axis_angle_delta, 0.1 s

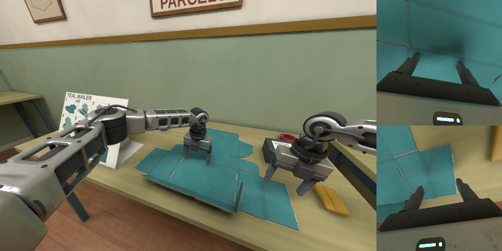R 472 -149 71, -1 9 -100, -5 -99 -9, 80. L 550 152 15, 1 0 -100, -4 -100 0, 91. Base. Camera 123 32 411, 83 32 -46, 36 -93 0

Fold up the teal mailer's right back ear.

right position: 0.5 -0.8 -3.6; rotation: -0.58 -0.65 -0.49 0.1
left position: -0.4 0.2 -2.1; rotation: 0.05 0.97 -0.23 1.1; gripper: 9.1
base: 0.0 0.0 0.0
